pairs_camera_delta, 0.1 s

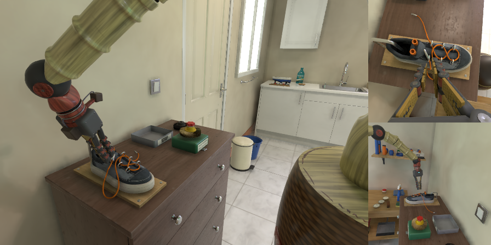R -248 98 625, 14 68 72, 94 14 -32, 12. Base. Camera 440, 1 -94 -33

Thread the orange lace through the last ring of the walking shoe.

position x=-2 y=-10 z=+7 rotation rx=-6.0 ry=+20.6 rz=+9.4 | base forward=+0 left=+0 turn_left=+0.0
